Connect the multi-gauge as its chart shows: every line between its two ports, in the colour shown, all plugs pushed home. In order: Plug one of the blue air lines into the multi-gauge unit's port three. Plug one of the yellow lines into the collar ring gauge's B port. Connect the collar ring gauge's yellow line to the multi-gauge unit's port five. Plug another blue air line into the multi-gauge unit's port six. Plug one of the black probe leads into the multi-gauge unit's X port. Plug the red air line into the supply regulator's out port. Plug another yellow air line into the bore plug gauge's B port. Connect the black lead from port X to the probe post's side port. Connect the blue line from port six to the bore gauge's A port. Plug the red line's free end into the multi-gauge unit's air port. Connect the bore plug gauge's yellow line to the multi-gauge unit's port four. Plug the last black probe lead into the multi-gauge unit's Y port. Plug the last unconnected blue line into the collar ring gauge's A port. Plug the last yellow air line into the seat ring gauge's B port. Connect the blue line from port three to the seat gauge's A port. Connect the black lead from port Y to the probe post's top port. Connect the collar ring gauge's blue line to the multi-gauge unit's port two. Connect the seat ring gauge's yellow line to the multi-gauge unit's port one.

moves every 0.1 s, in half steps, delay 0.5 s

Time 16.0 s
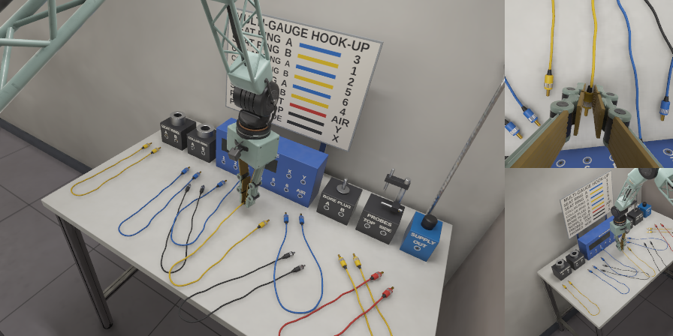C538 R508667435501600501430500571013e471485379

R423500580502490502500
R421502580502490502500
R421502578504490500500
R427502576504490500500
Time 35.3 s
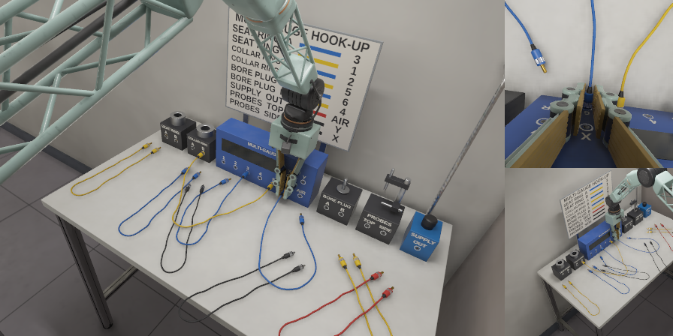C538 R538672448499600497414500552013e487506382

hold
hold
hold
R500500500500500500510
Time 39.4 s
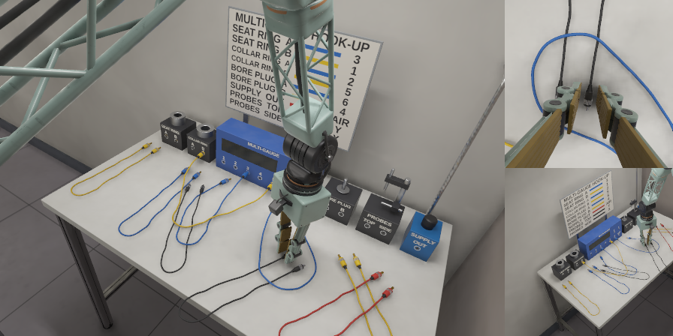C538 R537677392500600500450500587027e498486357

hold
hold
hold
hold
hold
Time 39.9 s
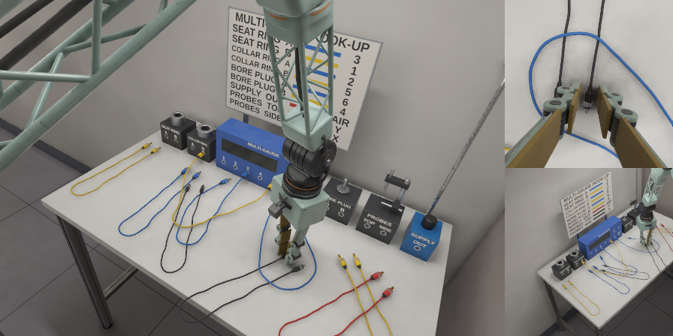C538 R537679392500600500450500587027e499488358

hold
hold
R502482504500496500500
R501460508500492500500
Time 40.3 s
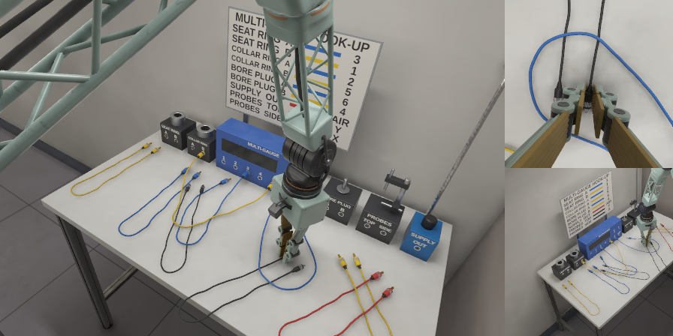C538 R537679392500600500450500587012e499488358

R498434514500488500500
R498422520500482500500
R498420538498478502500
R496430556498476502500
R493458578498478502500
R492482592500478502500
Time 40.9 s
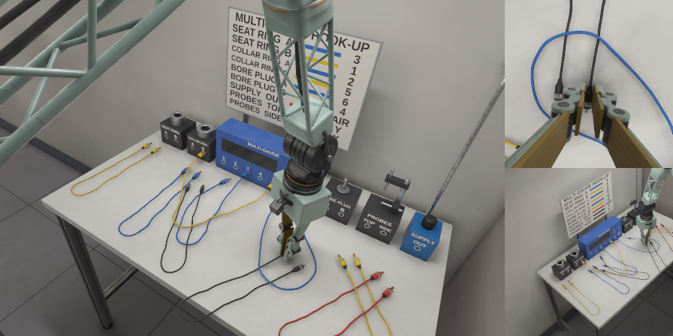C538 R537675393500600500448500585011e497485357

R493500600500478500500
R491504600502480500500
R489502597504480498500
R492502594504480498500
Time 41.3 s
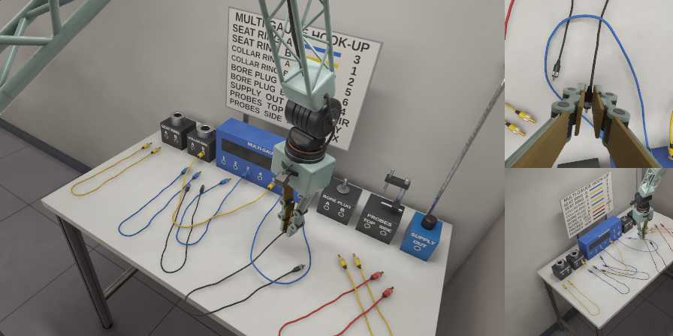C538 R536658401501600500435500576011e489475355

R497502582504484500500
R505504565504488500500
R511506547504490498500
R512506534504494498500
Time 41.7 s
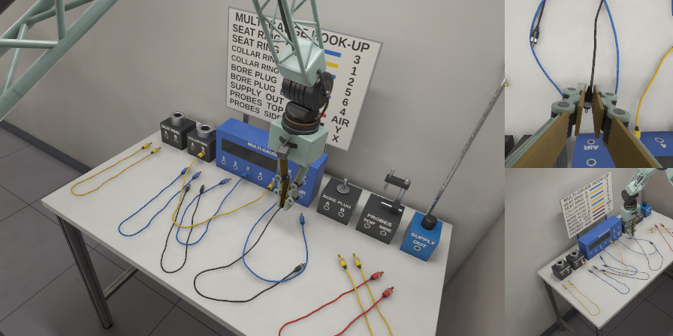C538 R535655422500600498424501564011e485481366

R510504517
R504500504
hold
hold
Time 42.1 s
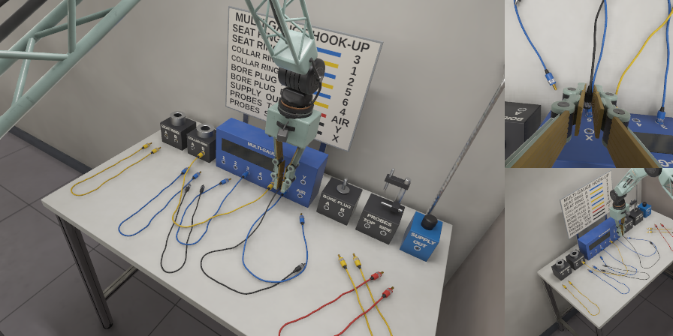C538 R534656439499600498416501554011e482489374

R502502504
R503502508
R507502513
R508500517
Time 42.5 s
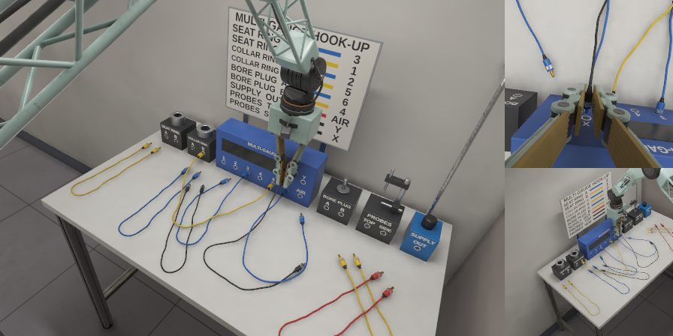C538 R536656444500600499415500552011e483492376

R510500517
R512500517
R514502522
R514502522
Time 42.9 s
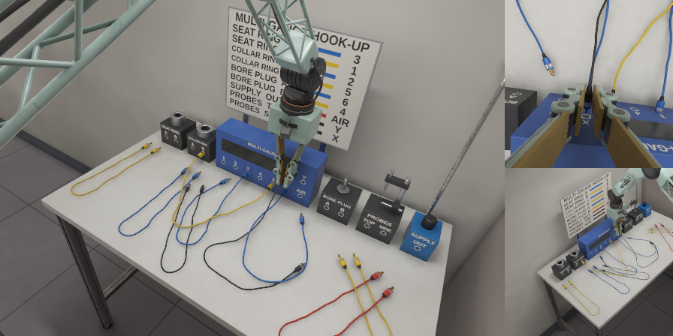C538 R536657445500600500415500552011e483492376

R507502511
R504500504
R502500502
hold
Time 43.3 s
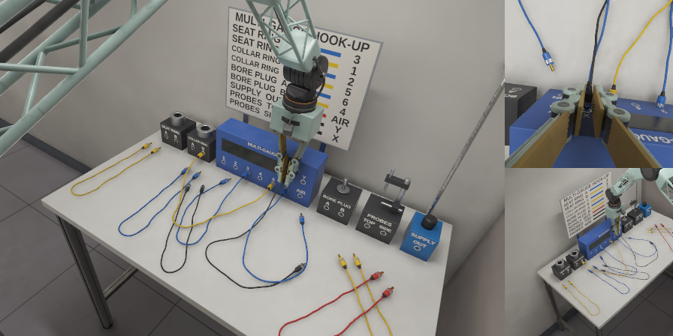C538 R538656447499600498415500552011e484495378

hold
R500500500
hold
hold
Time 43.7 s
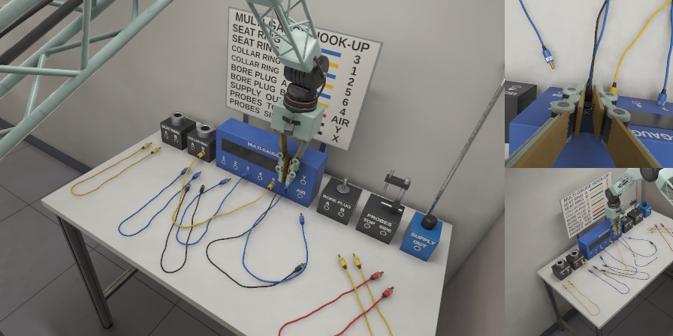C538 R538657448500600499415500552011e484495378

hold
R500500500500500500511
hold
hold
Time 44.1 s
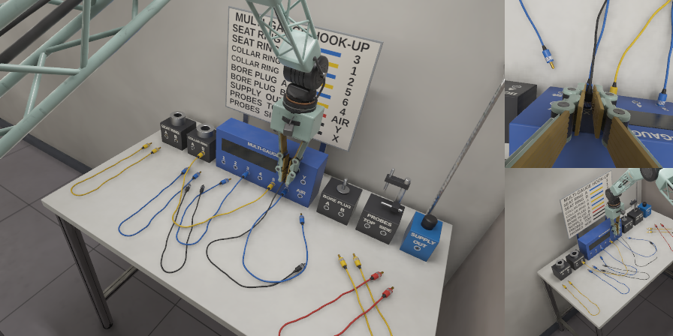C538 R538657448500600499415500552011e484495378

R500500500
R500492500500502500500
R498474496500506500500
R508462483500510500500
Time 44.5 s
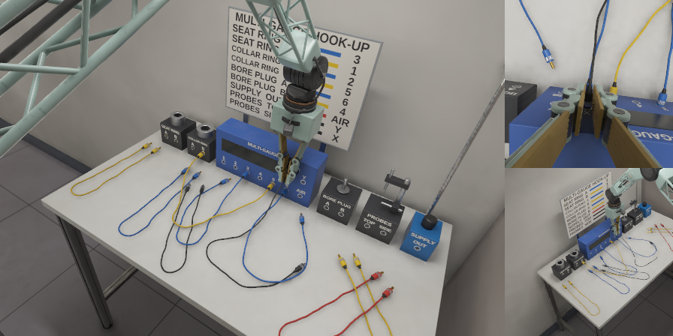C538 R538657448500600500415500552012e484495378

R531466457500514500500
R555478436500516502500
R569490425500514502500
R573498424500514502500
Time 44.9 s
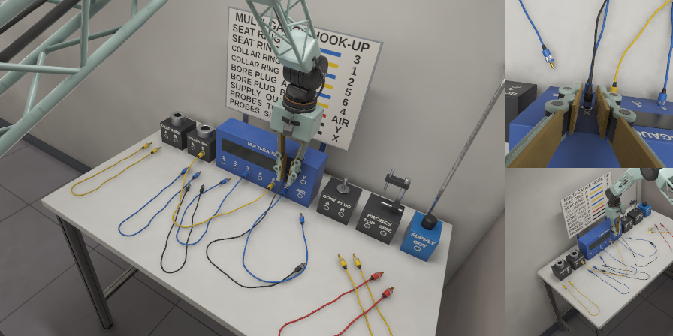C538 R538656448500600500415500553023e483494378

R575502424500514500500
R575500424498514500500
R575498424498514500500
R575500424498514498500
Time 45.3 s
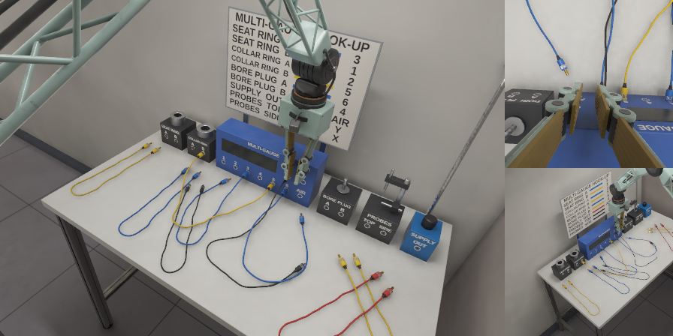C538 R544649440500600500420500561023e486488371

R573500422498514498500
R573500424498512498500
R575500424498512498500
R573504424498514498503
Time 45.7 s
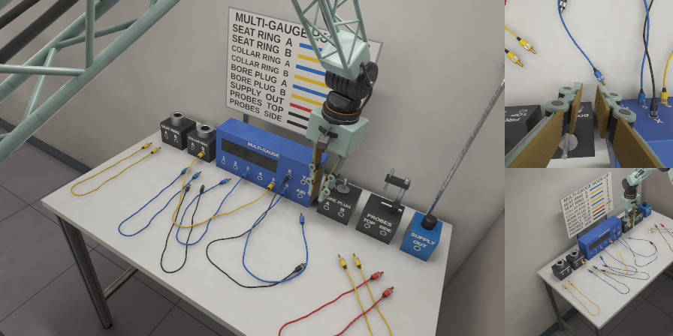C538 R560649423499600501428499569023e496487361

R571512425498514498500
R568526429498514498500
R559548438498514498500
R546558451498514498500
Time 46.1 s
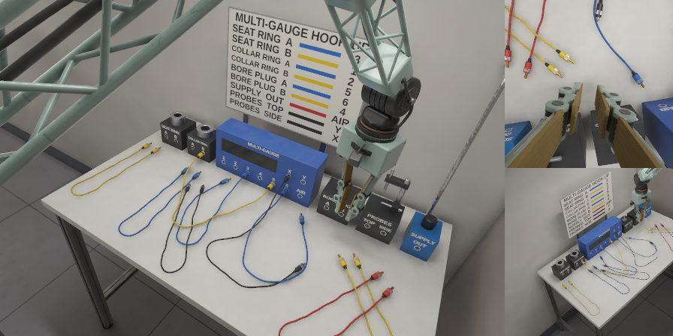C538 R577649406499600501435499576023e506488350

R530552467498510498500
R516532482
R507514495500502496500
hold
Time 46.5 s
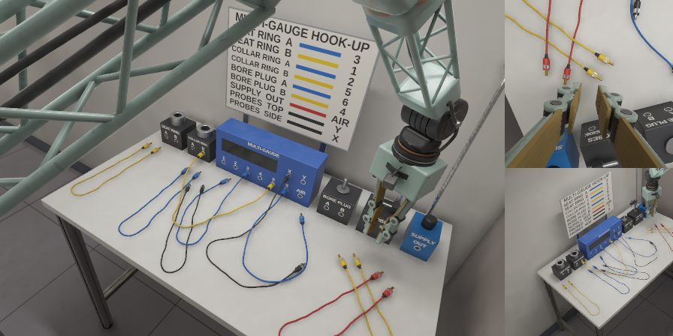C538 R592652389499600500443499582026e516492340

hold
hold
R487516494
R475532487
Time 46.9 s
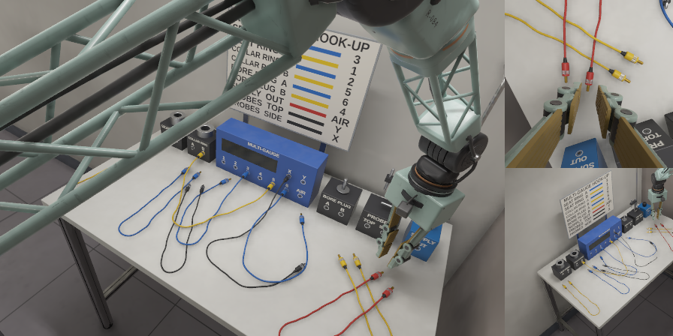C538 R600662381499600500449499586026e523501337

R475548487
R481552490
R491550495
R496542498
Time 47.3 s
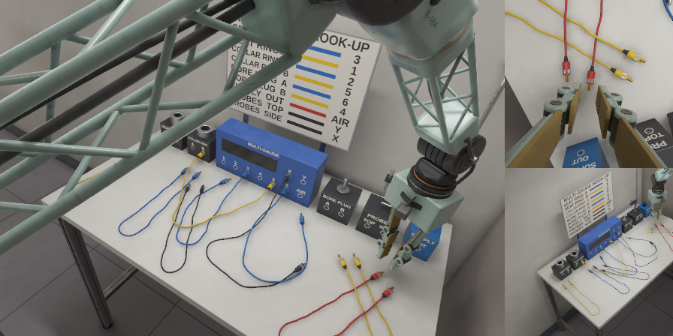C538 R600663381500600500450500587026e523500337

R500530500
R500518500
hold
hold
